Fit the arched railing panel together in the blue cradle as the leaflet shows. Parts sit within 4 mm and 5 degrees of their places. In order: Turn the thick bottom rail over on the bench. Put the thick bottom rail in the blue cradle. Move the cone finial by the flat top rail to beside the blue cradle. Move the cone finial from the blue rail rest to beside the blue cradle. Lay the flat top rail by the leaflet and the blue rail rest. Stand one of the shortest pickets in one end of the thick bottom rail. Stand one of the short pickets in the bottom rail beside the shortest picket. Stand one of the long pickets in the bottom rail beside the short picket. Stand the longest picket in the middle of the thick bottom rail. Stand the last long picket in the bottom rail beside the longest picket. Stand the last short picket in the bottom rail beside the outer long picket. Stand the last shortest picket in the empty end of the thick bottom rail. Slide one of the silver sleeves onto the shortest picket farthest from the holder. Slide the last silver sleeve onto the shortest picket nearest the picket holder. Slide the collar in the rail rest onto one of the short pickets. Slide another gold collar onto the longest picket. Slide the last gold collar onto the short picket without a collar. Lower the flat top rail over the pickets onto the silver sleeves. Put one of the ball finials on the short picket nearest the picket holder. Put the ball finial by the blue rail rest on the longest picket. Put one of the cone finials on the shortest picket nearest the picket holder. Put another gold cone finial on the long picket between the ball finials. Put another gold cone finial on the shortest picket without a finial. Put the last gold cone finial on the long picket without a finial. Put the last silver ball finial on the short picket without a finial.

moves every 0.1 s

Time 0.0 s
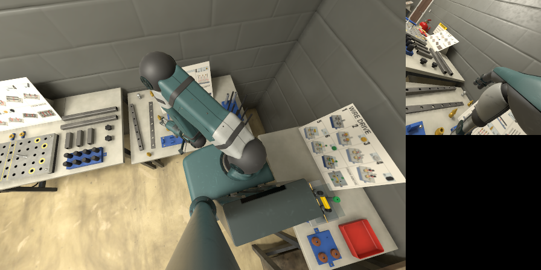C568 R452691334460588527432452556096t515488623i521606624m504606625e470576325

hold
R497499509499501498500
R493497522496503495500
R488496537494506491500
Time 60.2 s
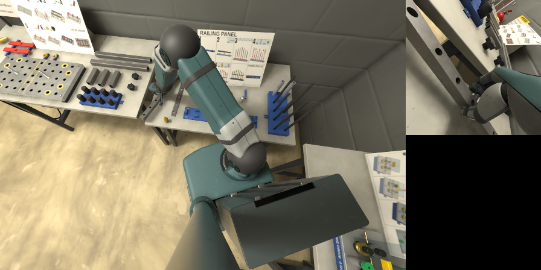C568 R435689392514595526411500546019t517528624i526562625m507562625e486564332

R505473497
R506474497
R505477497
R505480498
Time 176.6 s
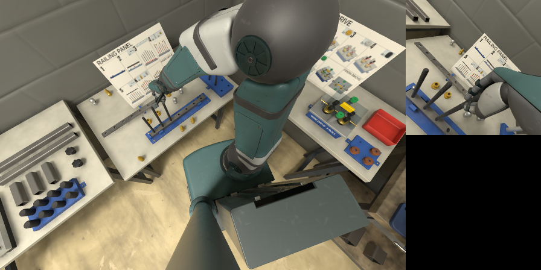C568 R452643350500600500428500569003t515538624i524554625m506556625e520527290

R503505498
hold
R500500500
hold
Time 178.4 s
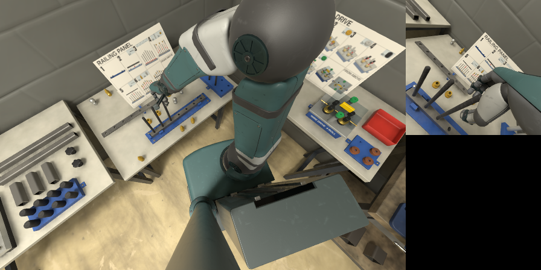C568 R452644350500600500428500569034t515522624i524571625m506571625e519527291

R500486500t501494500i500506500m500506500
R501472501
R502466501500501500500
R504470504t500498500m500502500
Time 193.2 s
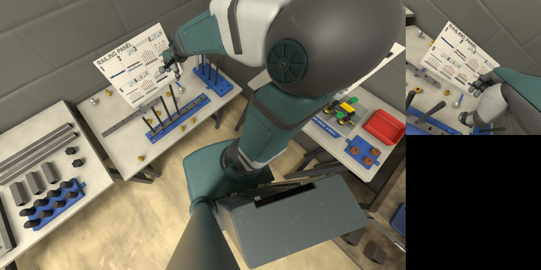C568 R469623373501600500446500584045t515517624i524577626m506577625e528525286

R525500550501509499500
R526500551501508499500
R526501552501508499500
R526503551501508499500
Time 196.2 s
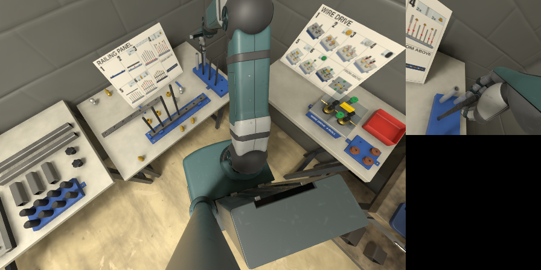C568 R499647438500600500482500598017t516528624i524560626m506562625e522549336

Rt500504500i500494500m500495500
Rt499504500i500494500m500495500
Rt499504500i500494500m500495500
Rt500505500i500497499m500495500
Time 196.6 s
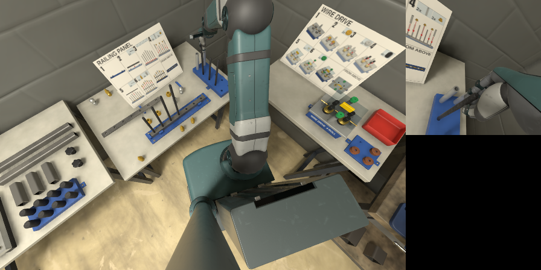C568 R499647438500600500482500598007t515532624i524553626m506555626e522549336

Rt500501500i499497499m500499500
Rt501505499i499496499m500499499
Rt501508497i498493498m500498498
Rt502511497i498492497m500497498
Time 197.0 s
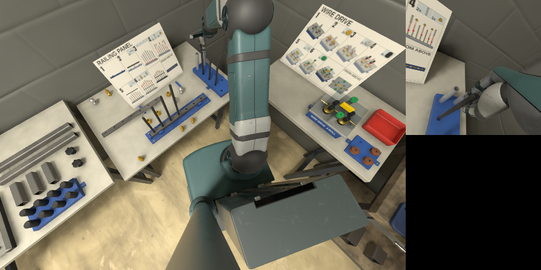C568 R499647438500600500482500598003t514534624i524552626m506553625e522549336

hold
Rt502510497i498492497m500497499
Rt503507498
R499498500t503505499i498493498m500499500
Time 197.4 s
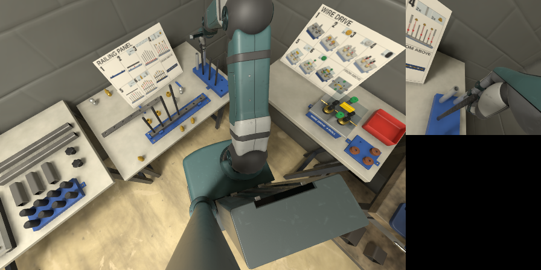C568 R499647438500600500482500598000t513540623i524550625m506550624e522549336

R499497500t503505499m500498500
R499494499t503506498m500498499
R500490499t504507498i498493498
R500485499t504508497i498493497m500496498
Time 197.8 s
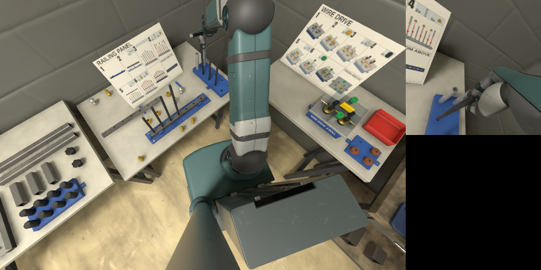C568 R499645438500600500482500598000t513540623i523549625m506550624e522548335

R499481499t503507498
R498478497
R497476495500499500500
R495476491t504508498
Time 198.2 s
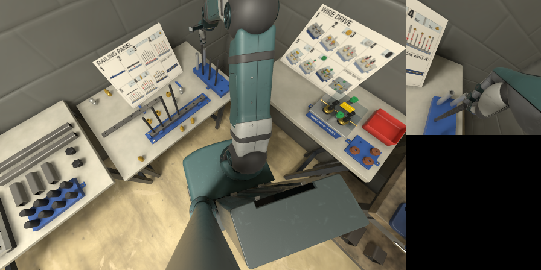C568 R499637437500600500481500598000t512540623i522544623m507550624e522545332

R493478487500498500500i500501500m499496499
R491483481500497499500
R489487474500496499500
R485491467500495499500t503509497
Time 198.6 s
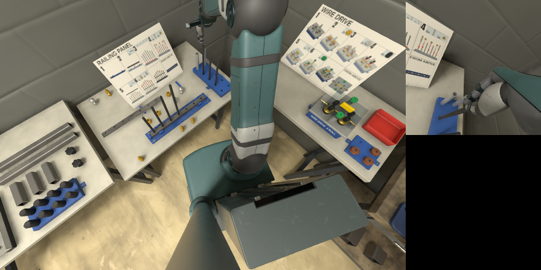C568 R495630430501600501477500597000t513540623i522545624m506549624e522539324

R483494464500495500500
R488497475500496500500
Rt503507498
Rt503501500i501503501m500499500
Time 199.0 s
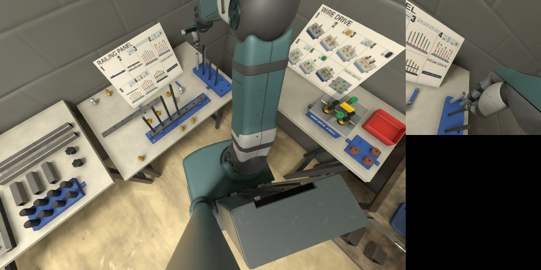C568 R491628420501600501472499596000t513540623i522545624m506549624e522535317

Rt502500500i501504501m499500500
Rm499500500
R500500500500500500500i502505502m500499500
R502501503t502497500i502508502m501504500
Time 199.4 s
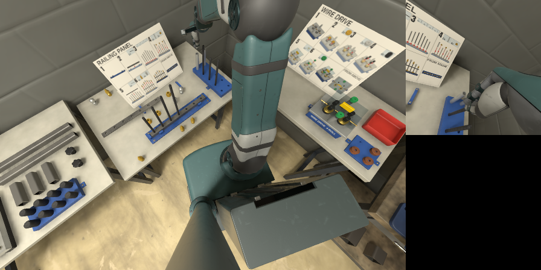C568 R491628420501600501472499596000t513539623i523547625m506550625e522535317

R504501506500501500500t501487501i504518502m501512500
R505501508500502500500t501479501i502525501m500523501
R506501508500502500500t500481501i500523499m500518500
R506501508500502500500i499514499m500516500
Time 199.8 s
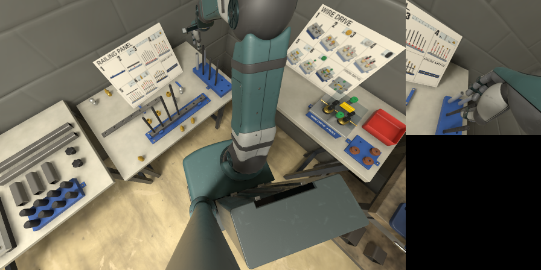C568 R493629423501600501474499597033t515521625i526570626m506569626e522536319

R506501509500502500500i498507499
R506501509500502500500
R506501509500502500500
R506501508500502500500
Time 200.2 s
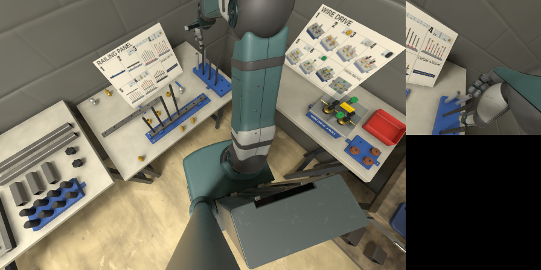C568 R495629426501600501476500597046t515516625i524577625m507577625e523538322

R505501508
R505501509500502500500
R505501509
R506501508500502500500
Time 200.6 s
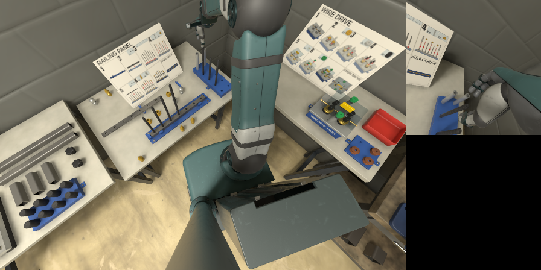C568 R497630430500600500479500598046t515516625i524577625m507577625e523539324

R506501508
R506502508500502500500
R506502508
R504504507500501500500
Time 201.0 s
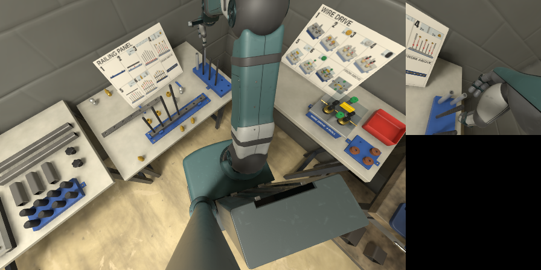C568 R499630433500600500481500598046t515516625i524577625m507577625e523541327

R503507504500501500500
R501506502
hold
hold
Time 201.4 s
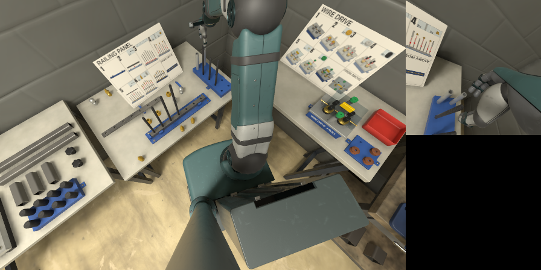C568 R500632434500600500482500598046t515516625i524577625m507577625e523542328

R500512498t501505500i500496500m500497500
R499525496t501507500i500495500m500495500
R499533497i500495500m500495500
R499531500t500505500i500495500m500495500
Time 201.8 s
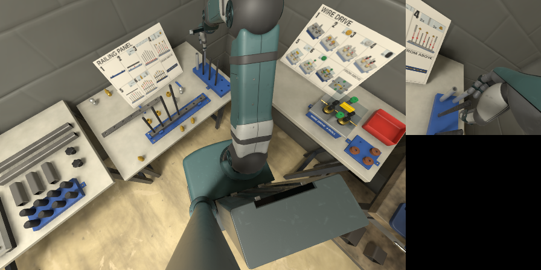C568 R499639433500600500481500598037t515521625i524573625m507574625e523544331

R500522505t500505500i500495500m500495500
R501512509t500505500i500495500m500495500
R501504510t500505500i500495500m500495500
R501501509t500505500i500495500m500495500
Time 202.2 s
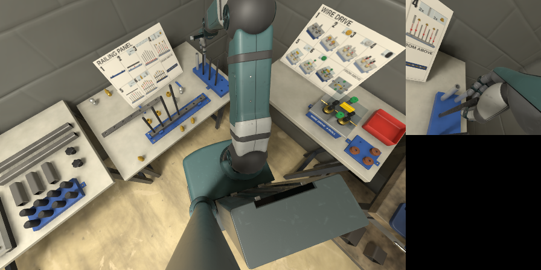C568 R499647436500600500482500598025t516527625i524567626m506567625e522548335

R500500506t500505500i500495500m500495500
Rt500505500i500495500m500495500
Rt499505500i500494500m500495500
Rt499505500i500494500m500495500
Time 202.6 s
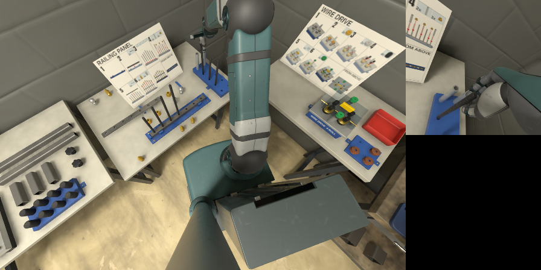C568 R499647438500600500482500598013t515533625i524560626m506561625e522548336

Rt500506500i500494500m500495500
Rt500506500i500494500m500495500
Rt500506500i500494500m500495500
Rt500506500i500496500m500495500
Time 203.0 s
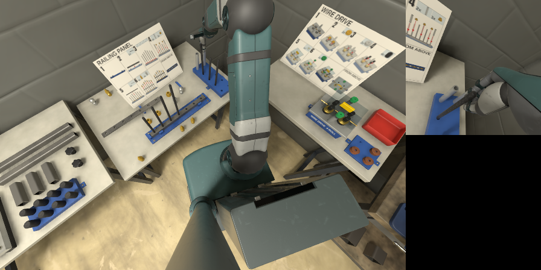C568 R499647438500600500482500598000t515539625i524554626m507555625e522548336

Rt501504499i500497499m500499500
Rt501506497i499496498m500499498
Ri499497498
Rt501506498i499496499m500498499
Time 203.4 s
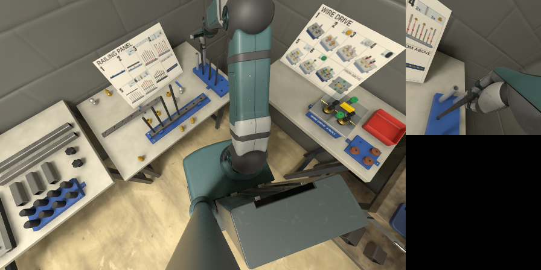C568 R499647438500600500482500598000t515543624i524552626m507553624e522548336

Rt501505499
Rt501498500i500502500m500503501
Rt501485501i500512501m500513501
Rt501482501i501517500m501520501
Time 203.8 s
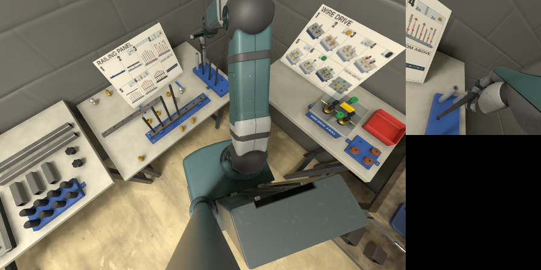C568 R499647438500600500482500598001t515540624i524555626m507557625e522548336

Rt500478500i500518500m500517500
Rt500486500i500512499
Ri499507499
Rt500498500
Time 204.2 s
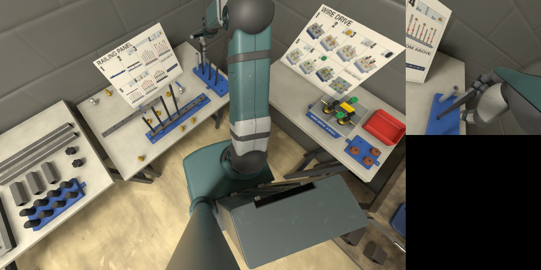C568 R499647438500600500482500598038t515520625i524573626m507574625e522548336

hold
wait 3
R495501497500499500500
R490501494
R491500495500499500500
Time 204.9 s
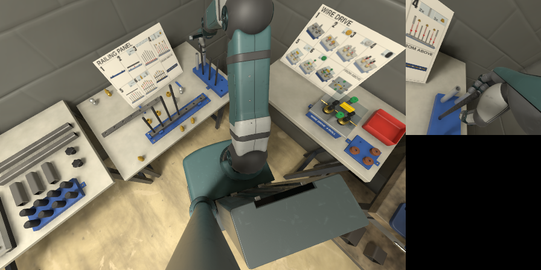C568 R498647436500600500481500598039t515520624i524574625m507574625e521548335

hold
hold
R500500500500500500500
Rt500506500i500496500m500495500
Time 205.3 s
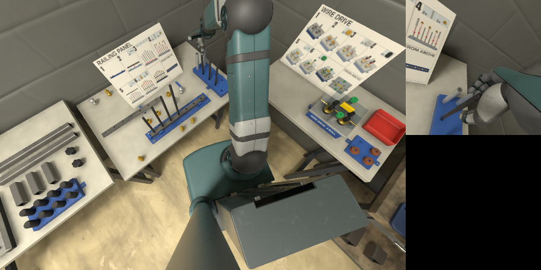C568 R497647436500600500480500598039t515520624i524574625m507574625e521548335

R500500500
Ri500496500m500495500
Rt500505500i500496500m500495500
Rt500504500i500496500m500495500
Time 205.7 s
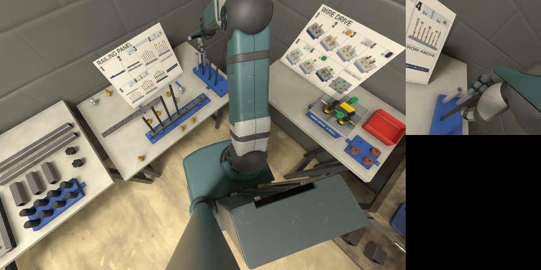C568 R497647436500600500480500598026t515527624i524569625m507567625e521548335

Rt500504500i500496500m500495500
Rt500504500i500496500m500495500
Rt500504500i500496500m500495500
Rt500504500i500496500m500495500
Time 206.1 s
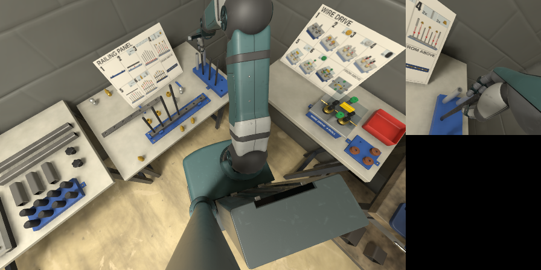C568 R497647436500600500480500598016t516531624i524564625m507561625e521548335

Rt500504500i500496500m500495500
Rt499504500i500496500m500495500
Rt499505500i500495500m500495500
Rt500505500i500495500m500494500
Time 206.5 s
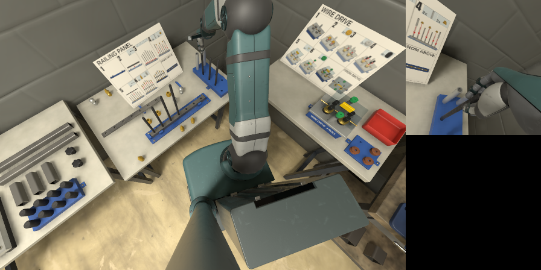C568 R497647436500600500480500598008t515535625i524559625m507556626e521548335

Rt500500499i500495500m500500499
Ri500495500
Rt500500499i500495500
Rt500507499i500499499m499495499
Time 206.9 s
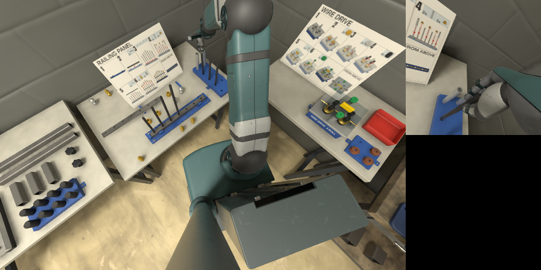C568 R497647436500600500480500598006t515534624i524554626m507557625e521548335

Rt501511498i499499499m499493499
Rt501512497
Rt501510497i499497499
Rt501509497i499496498
Rm500494497
hold
